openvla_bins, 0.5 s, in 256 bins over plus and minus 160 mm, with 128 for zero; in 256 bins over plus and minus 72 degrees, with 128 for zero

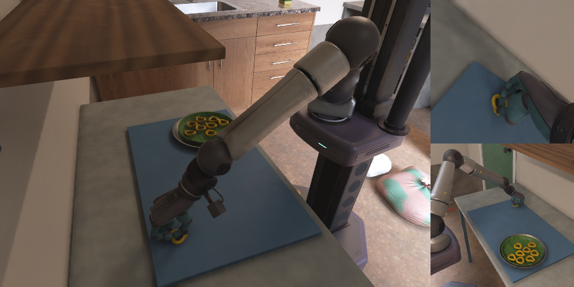R -103 224 671, 0 81 59, -96 18 -24, 0, tips 17 38 107, 19 52 108, 6 43 72, -10 41 64, -22 39 57. Base. Camera 586, -1 -81 -59

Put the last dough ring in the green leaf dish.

136 76 126 127 107 113 0 128 128 128 128 128 128 128 128 127 128 129 127 128 128 127 128 128 128
